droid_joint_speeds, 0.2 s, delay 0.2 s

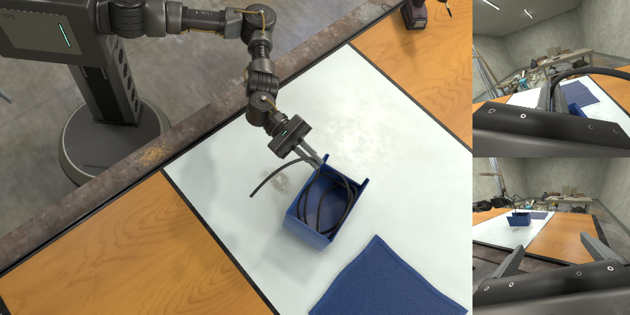R joints 82 37 -53 143 -51 -29 -71, 442 -12 364, 46 87 -17, 88 -42 21, 110. L joints 115 104 -111 103 3 -47 -129, 470 818 342, 68 74 2, 64 -58 -50, 6. Torso joints 654. Camera 955 630 1312, -44 -1 -90, -11 99 4

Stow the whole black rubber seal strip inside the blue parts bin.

[0.00, 0.00, 0.00, 0.00, 0.00, 0.00, 0.00, 0.00, 0.12, -0.03, 0.17, -0.06, -0.51, -0.21, 0.32, 1.00, 0.000]
